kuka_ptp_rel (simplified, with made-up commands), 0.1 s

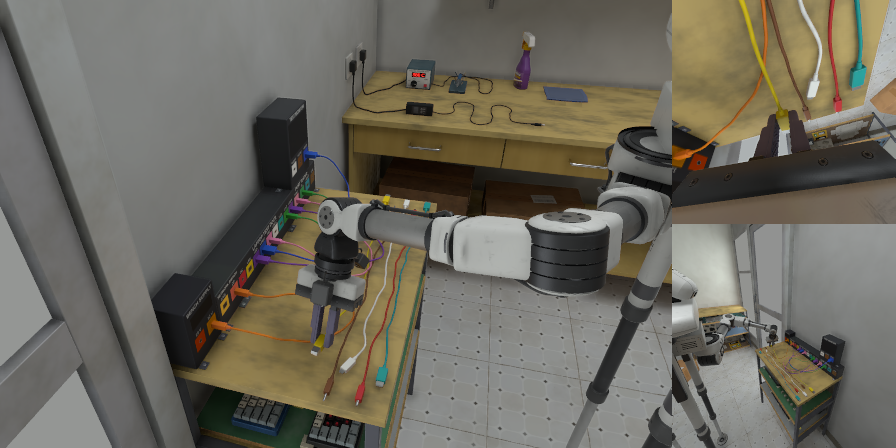R joints -68 104 104 100 -80 -83 -115, 739 259 57, 6 39 -92, -99 15 0, 15. Torso joints 591. Base. Camera 525 847 721, 25 -79 -56, -96 -29 -2

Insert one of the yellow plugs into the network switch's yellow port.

PTP_REL {A1 -0.45, A2 0.63, A3 -0.90, A4 0.25, A5 -0.14, A6 1.52, A7 5.40}
GRIP(0.0)
